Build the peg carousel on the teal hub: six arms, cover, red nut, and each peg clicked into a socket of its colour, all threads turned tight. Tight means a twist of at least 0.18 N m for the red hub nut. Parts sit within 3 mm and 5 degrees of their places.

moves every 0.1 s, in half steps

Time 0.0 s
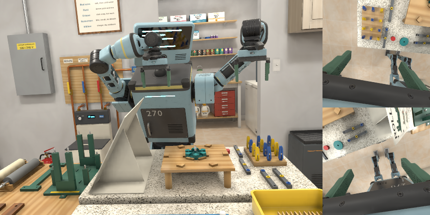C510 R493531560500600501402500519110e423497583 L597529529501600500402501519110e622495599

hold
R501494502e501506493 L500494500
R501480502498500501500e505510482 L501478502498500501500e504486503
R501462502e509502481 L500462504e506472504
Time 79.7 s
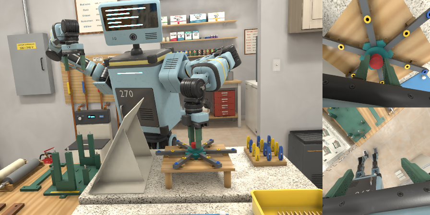C510 R389506590500600501413500549110e345477648 L529582481501600501545500411029e574502539

L500500500500574500500e504514500
L500500500500596500500
L500500500501606502500
L500500500501608502500
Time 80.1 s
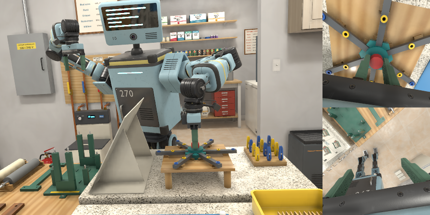C510 R389506590500600501413500549110e345477648 L529582481501600501476501403028e575504539

L500500500500606500500
L500500500500606500500
L500500500500608500500
L500500500500608500500
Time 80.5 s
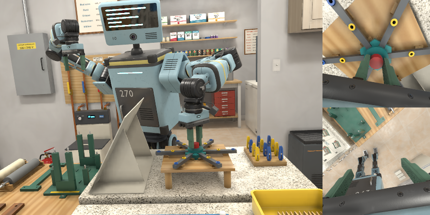C510 R389506590500600501413500549110e345477648 L529582481501600500413501451028e575505539

L501500502501608502500
L501500502501608502500e505510502
L501500502500608500500
L501500502500608500500
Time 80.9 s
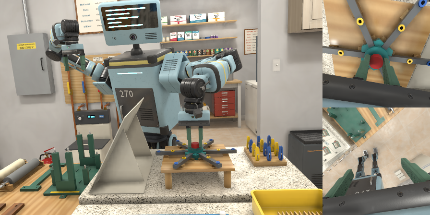C510 R389506590500600501413500549110e345477648 L529582481501600500404500529028e576506539

L503500501500608500500
L503500501500608500500
L503500501502606499500
L503500501502606499500e499506498
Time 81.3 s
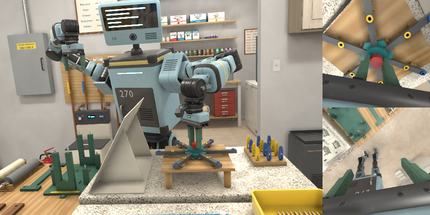C510 R388506590500600501413500549110e345477648 L529582481500600501454500589028e576506539

L501500502500608500500
L503500501500608500500
L503502501500608500500
L503502501500606500500
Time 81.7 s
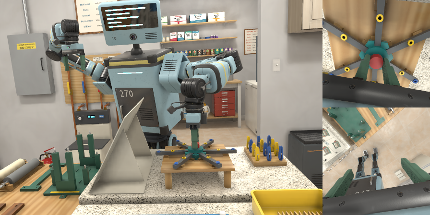C510 R388506590500600501413500549110e345477648 L529582481500600500533500594028e576507540

L503502501499606498500e498508496
L503502501501608497500
L503500501502608499500
L503500501502608499500
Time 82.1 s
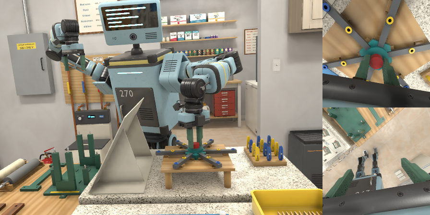C510 R388506590501600501413500549110e345477648 L529582481500600500591500541028e576508539

L503500501500606500500
L503500501500608500500
L503500501500608500500e502508499
L503500501500600500500
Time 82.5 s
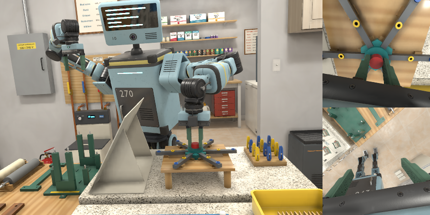C510 R388506590501600501413500549110e345477648 L529582481500600500593500463028e577509540

L503500501499562498500
L502500499502522499500
hold
hold
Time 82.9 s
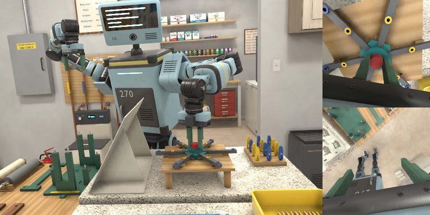C510 R389506590500600501413500549110e345477648 L529582481500600501584500446028e576509539

L503500501499478498513
L503500501499452498500
L500500500500424500500
L497500499500402500500
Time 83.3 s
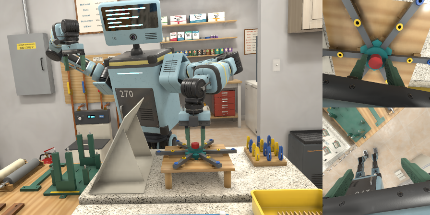C510 R389506590500600501413500549110e345477648 L529582482500600501599500486041e577509540

L500500500500394500500e500502500
L500500500500392500500
L500500500500392500500
L500500500502394499500
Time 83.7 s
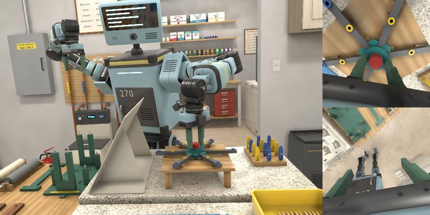C510 R389506590500600501413500549110e345477648 L529582482500600500578500562041e576508540

L500500500500394500500
L500500500499392498500e500500500
L500500500500392500500
L500500500500392500500
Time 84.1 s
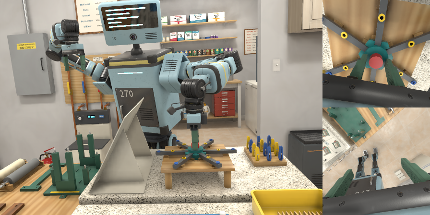C510 R389506590500600501413500549110e345477648 L529582481500600500509500600041e576508540

L499498498500392500500
L498500501502392499500
L500500500502392499500e500502500
L500500500500394500500
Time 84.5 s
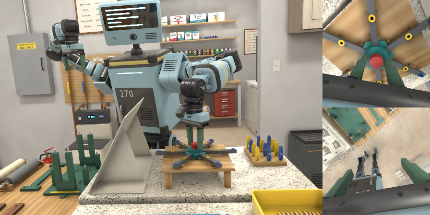C510 R388506590500600501413500549110e345477648 L529582481501600501433500575041e576507539

L500502500500394500500
L500500500500394500500
L500500500500392500500
L500500500500392500500
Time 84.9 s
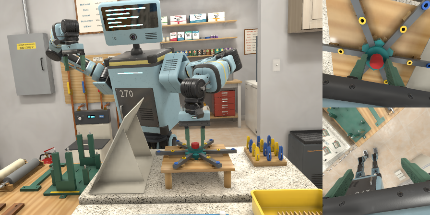C510 R389506590500600501413500549110e345477648 L529582481500600500400500503041e576506539

L500500500500392500500
L500498500500394500500e500500500
L500500500500392500500
L500502500500392500500
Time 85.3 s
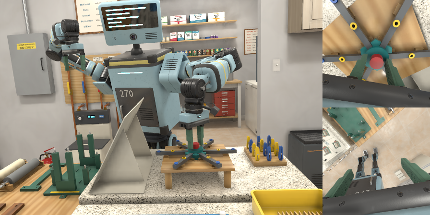C510 R389506590500600501413500549110e345477648 L529582481500600500429500430041e575505539

L500500500500392500500
L500498500502394499500
L498500501502392499500e497496499
L500500500500394500500
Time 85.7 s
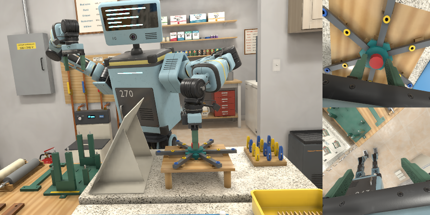C510 R389506590500600501413500549110e345477648 L529582482501600501501501400041e574504539

L500500500500394500500
L500498500499400498500
L500500500499438498500
L500500500500476500500
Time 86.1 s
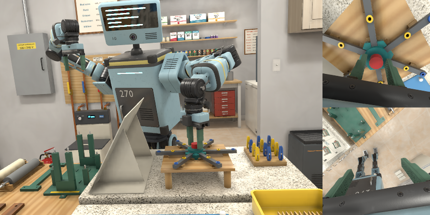C510 R389506590500600501413500549110e345477648 L529582481501600501556500417041e574502539

hold
hold
L500500500500524500460
L500500500500550500460
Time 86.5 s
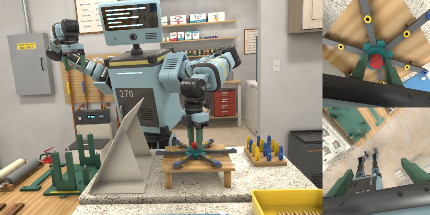C510 R389506590500600501413500549110e345477648 L529582481501600501546500411031e574503539

L500502500500576500462e504514500
L500502500500596500500
L500502500500604500500
L500502500500606500500
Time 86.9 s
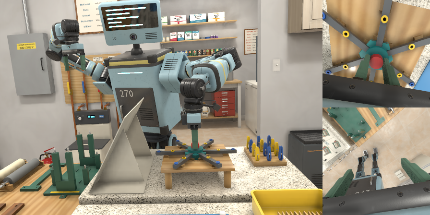C510 R389506590500600501413500549110e345477648 L529582481501600500477501403029e575504539

L500502500501608502500
L500502500501608502500
L500502500500608500500
L500502500500606500500
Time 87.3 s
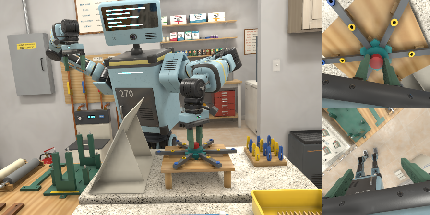C510 R389506590500600501413500549110e345477648 L529582481501600500413501450029e575505539

L501502502501606502500
L501502502501608502500e505512502
L501502502500608500500
L501502502500608500500
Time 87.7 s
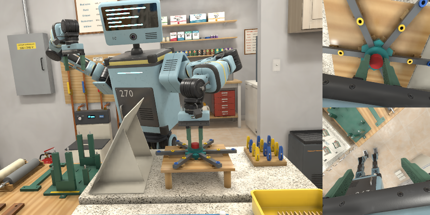C510 R389506590500600501413500549110e345477648 L529582481501600500404501528029e575506539

L503502501501608502500
L503502501501608502500
L503502501500608500500
L503502501500608500500
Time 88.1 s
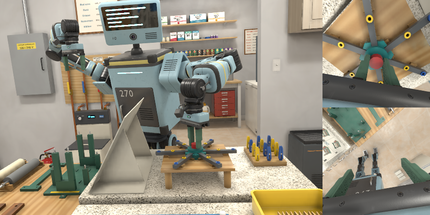C510 R388506590501600501413500549110e345477648 L529582481500600500455500589029e576507539

L503502501502608499500e503508501
L503502501502606499500
L503502501500606500500
L503502501500608500500
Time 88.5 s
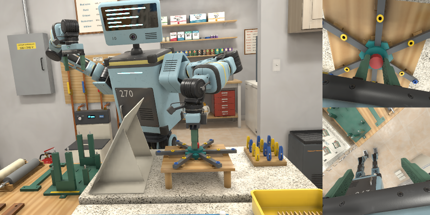C510 R388506590500600501413500549110e345477648 L529582481500600500533500594029e576508540

L503502501502608499500
L503502501502606499500
L503502501500608500500e502508499
L503502501500608500500
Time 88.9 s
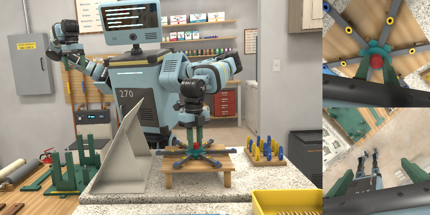C510 R388506590501600501413500549110e345477648 L529582481500600500591500541029e576508540

L503502501500606500500
L502502499500608500500
L502502499500608500500
L502502499500600500500
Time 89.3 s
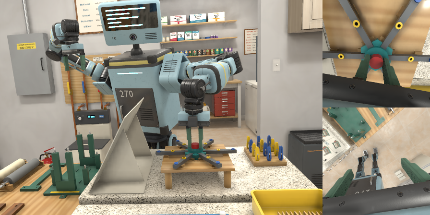C510 R389506591500600500413500549110e345477648 L529582481500600500593500463029e576509539

L502502499500564500500
hold
hold
hold
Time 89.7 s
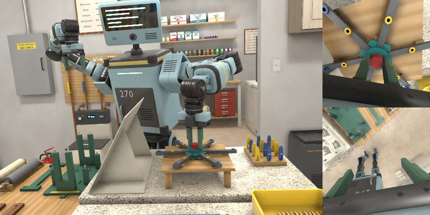C510 R388506591500600501413500549110e345477648 L529582481500600500584500446029e576509539

L502500499500478500512e499504498
L502500499500452500500
L500500500500424500500
L498500501500404500500
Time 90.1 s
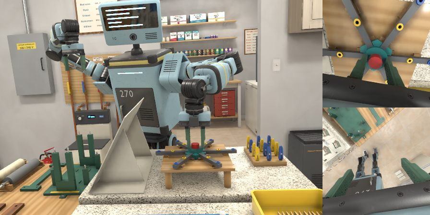C510 R389506590500600501413500549110e345477648 L529582481500600500599500486041e577509540

L498500501500396500500e499504498
L500500500502392499500
L502500499502392499500
L500500500499392498500
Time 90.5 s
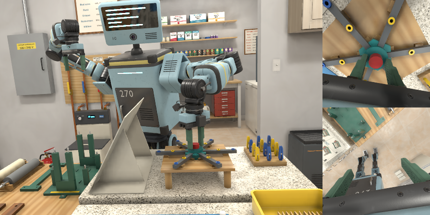C510 R389506590500600501413500549110e345477648 L529582481500600501578499562041e576509539

L500500500499394498500
L500500500500392500500
L499500498500392500500e500500500
L500500500500394500500
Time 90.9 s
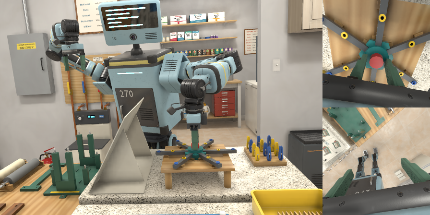C510 R389506590500600501413500549110e345477648 L529582481501600500509500600041e576508539

L500500500500394500500
L498498501500394500500
L498500501502392499500
L500500500500392500500e500502500
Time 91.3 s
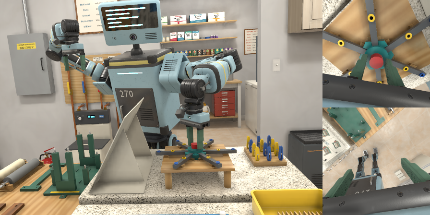C510 R389506591500600501413500549110e345477648 L529582481501600501434500575041e576507539

L500500500500392500500
L501502502500392500500
L500502500500394500500
L500500500500394500500
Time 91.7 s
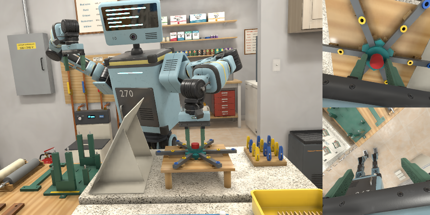C510 R389506590500600501413500549110e345477648 L529582481500600500400500504041e576506539

L500498500500392500500
L500500500500394500500e500500500
L500500500500394500500
L500502500500392500500
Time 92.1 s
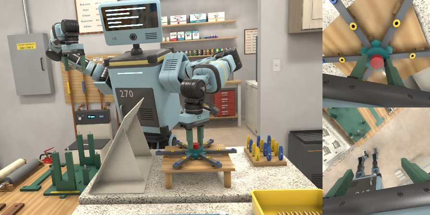C510 R389506590500600501413500549110e345477648 L529582481501600500428501431041e575506539

L499498498500392500500
L500500500500392500500
L500500500500394500500
L500500500500394500500e500500500
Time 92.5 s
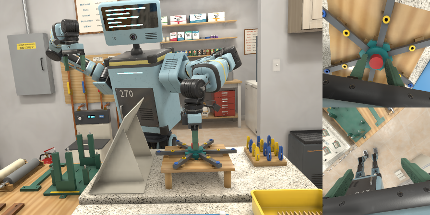C510 R389506590500600501413500549110e345477648 L529582481500600500500500400041e575504539

L500500500500392500500
L500502500500400500500
L498498501500438500500
L500500500500478500500
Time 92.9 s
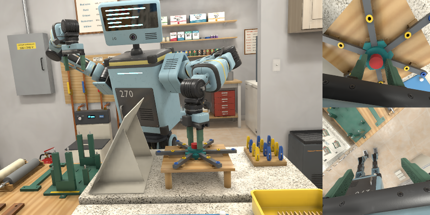C510 R389506590500600501413500549110e345477648 L529582481500600500555500417041e574503539

hold
hold
L500500500500524500460
L500500500500550500500
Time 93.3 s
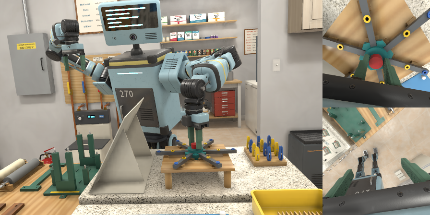C510 R389506590500600501413500549110e345477648 L529582481500600500545500411029e574503539

L501500502500576500500
L500500500500596500500
L500500500500604500500
L502500499500606500500e502510499
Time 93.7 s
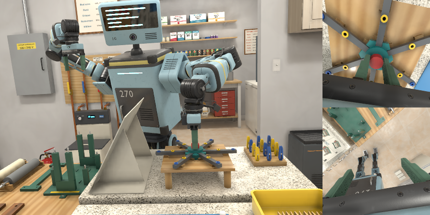C510 R389506590500600501413500549110e345477648 L529582481500600500476500403029e575504539

L502500499500608500500
L502500499500608500500
L502500499500606500500
L502500499500606500500
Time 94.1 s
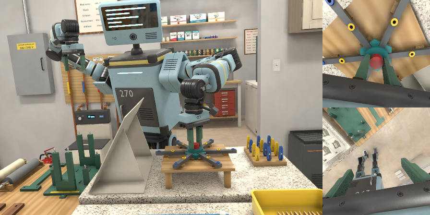C510 R388506590501600501413500549110e345477648 L529582481500600500413500450029e575505539

L502500499500608500500
L502500499500608500500e502510499
L502500499500608500500
L502500499500608500500
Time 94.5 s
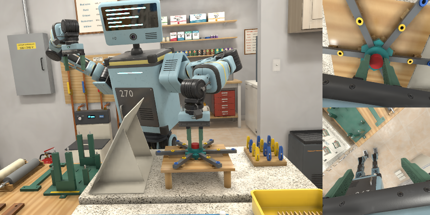C510 R389506590500600501413500549110e345477648 L529582481500600501404500529029e576507539

L502500499499608498500
L502500499499606498500
L502500499500606500500
L503500501500606500500
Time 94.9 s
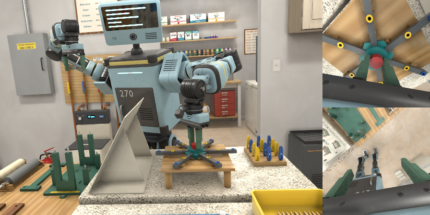C510 R389506590500600501413500549110e345477648 L529582481500600501455499589029e575507539

L503500501500608500500e505512502
L503500501500608500500
L502500499500608500500
L500500500500608500500
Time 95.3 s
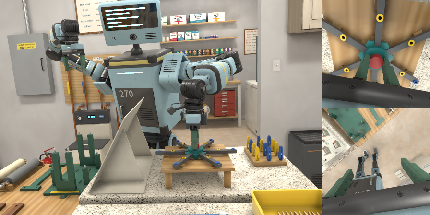C510 R388506590500600501413500549110e345477648 L529582481500600501533499594029e576508539

L501500502499608498500
L503500501500608500500
L503500501500608500500
L503500501500608500500
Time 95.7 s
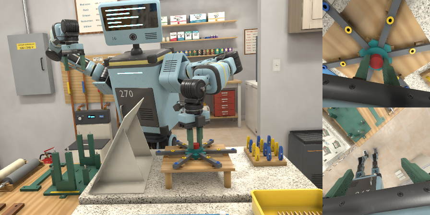C510 R388506590500600501413500549110e345477648 L529582481500600500591500541029e576508539

L503500501500608500500
L503500501500606500500e503508501
L503500501500608500500
L503500501500600500500
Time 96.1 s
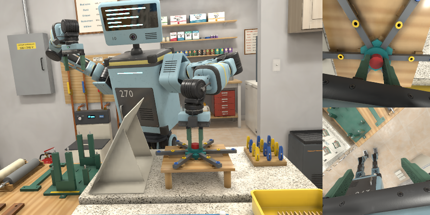C510 R389506590500600501413500549110e345477648 L529582481500600501593500462029e577509539

L503500501499562498500
L503500501499522498500
hold
hold
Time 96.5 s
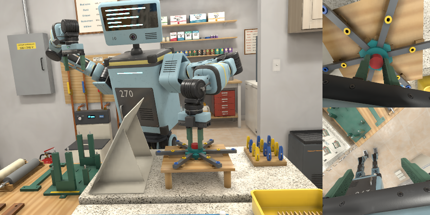C510 R388506590500600501413500549110e345477648 L529582481500600500584500446029e577509540

L503500501502476499512
L503500501502452499500
L500500500499426498500
L498500501499406498500
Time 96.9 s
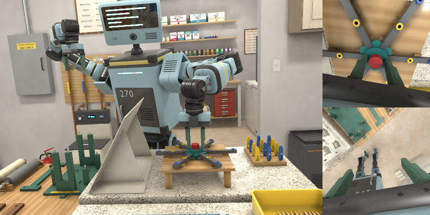C510 R389506590500600501413500549110e345477648 L529582481501600500599499485041e576509539

L498500501500398500500e500502500
L500500500500396500500
L502500499500396500500
L500500500500396500500
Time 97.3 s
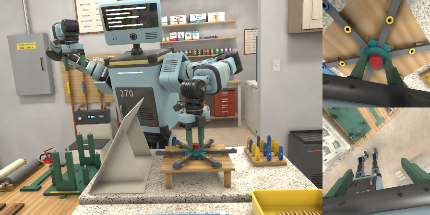C510 R389506590500600501413500549110e345477648 L529583481500600500581499559041e576508539

L498500501500396500500
L498500501500396500500e499502498
L500500500502398499500
L502500499502396499500
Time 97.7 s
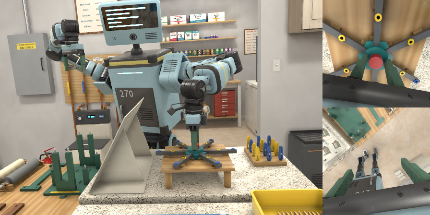C510 R389506590500600501413500549110e345477648 L529583482501600501516499599041e576508539

L499498498500396500500
L500500500500398500500
L500500500500398500500
L500500500500396500500e499502498
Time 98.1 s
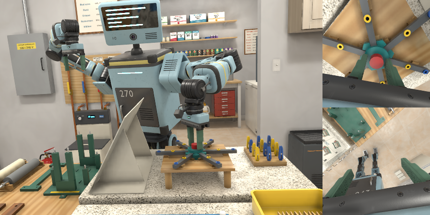C510 R389506590500600501413500549110e345477648 L529582481500600501442500581041e576507539

L500500500500396500500
L500500500500404500500
L500500500500440500500
L498500501500478500500
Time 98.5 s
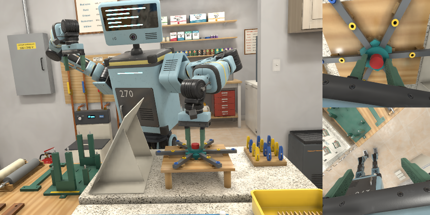C510 R389506590500600501413500549110e345477648 L529582481500600500407500538041e576506539

hold
L500500500
L502500499500506500460
L500500500500524500500
